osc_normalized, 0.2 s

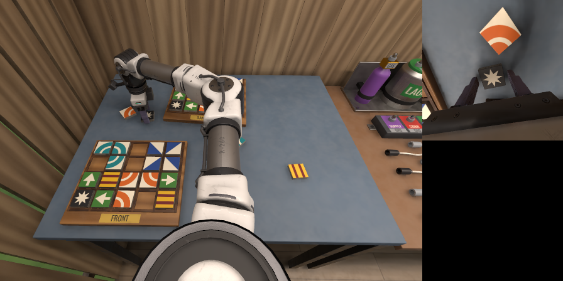R 828 255 21, 1 0 -100, 99 16 1, 64. Base. Head 0 52. Camera 245 0 595, 62 0 -79, 0 -100 0

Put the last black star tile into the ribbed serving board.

[0.000, -0.001, -0.008, 0.000, 0.000, 0.000, -0.17, 0.000, 0.000, 0.000, 0.000, 0.000]
